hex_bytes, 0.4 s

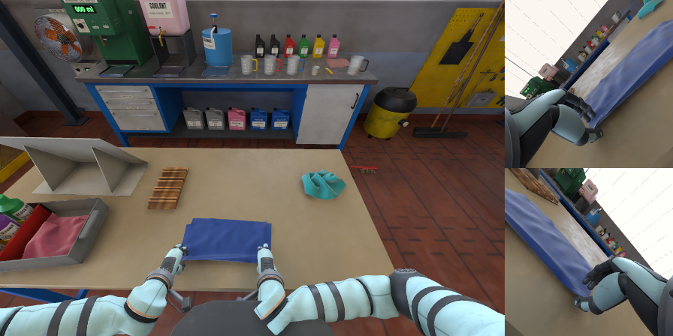R 32 632 206, 1 95 30, 0 -30 95, 24, tips 13 21 105, 18 57 105, 4 58 105. L -214 631 206, 1 96 29, 0 29 -96, 21, tips 13 -23 104, 18 -56 105, 4 -56 105. Base. Head 0 45. Camera 1504, 0 72 69, 100 0 0

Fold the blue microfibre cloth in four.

8027CA7E382F81680783D7FE7AB7FF8008558007FF8647FF80383C7F07D08017EC8D67FD8637FF80079D8008007A4800800800800800800
